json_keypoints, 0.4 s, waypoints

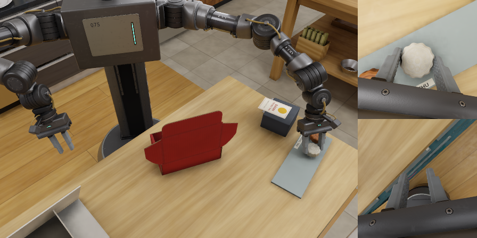R 516 -212 110, 33 21 -92, 5 -98 -21, 30. L 627 679 38, 40 3 -92, 8 -100 0, 52. Base. Camera 1230 106 938, -68 9 -73, 16 99 -3
{"right": {"points": [476.2, -237.4, 220.7, 514.7, -187.5, 115.5, 517.2, -236.3, 105.1]}, "left": {"points": [579.5, 675.3, 148.5, 629.9, 643.1, 38.5, 624.2, 714.7, 38.4]}, "base": [0.0, 0.0, 0.000]}

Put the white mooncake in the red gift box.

{"right": {"points": [475.8, -237.9, 220.8, 514.3, -188.0, 115.7, 516.8, -236.7, 105.3]}, "left": {"points": [544.9, 634.9, 215.9, 595.7, 604.7, 105.9, 589.5, 673.4, 105.8]}, "base": [0.3, 0.0, 0.000]}
